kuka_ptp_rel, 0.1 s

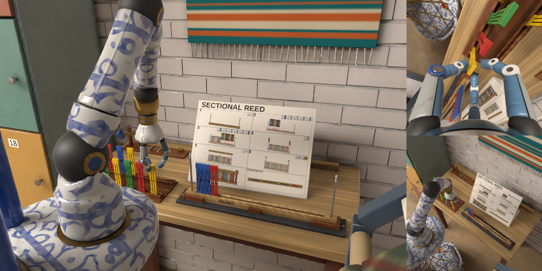R joints 3 32 39 122 -32 37 39, 388 193 125, -1 1 -100, 94 34 -1, 29, tips 0 -21 147, 19 11 147, -21 12 146. Torso joints 585. Base. Camera -251 -632 664, 67 63 -39, 67 -74 -3

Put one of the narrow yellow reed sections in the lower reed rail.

PTP_REL {A1 -0.10, A2 0.08, A3 -0.08, A4 -0.04, A5 -0.07, A6 -0.03, A7 0.08}
GRIP(20.8)
SET_thumb({thumb_x 0.0, thumb_y 1.7, thumb_z 0.0})
SET_index({index_x -1.1, index_y -1.1, index_z 0.0})
SET_middle({middle_x 1.4, middle_y -0.6, middle_z 0.0})
